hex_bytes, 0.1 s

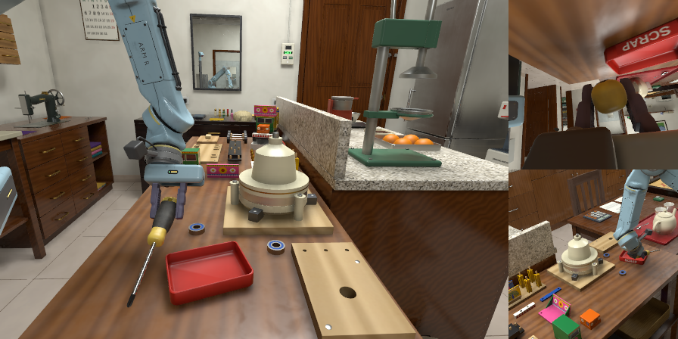R -169 227 438, 2 80 -60, 100 1 4, 33. Base. Camera 312, 1 31 95, 100 -2 0

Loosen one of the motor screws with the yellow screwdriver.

7AC8FA75E80D93C7F7FEA800800800
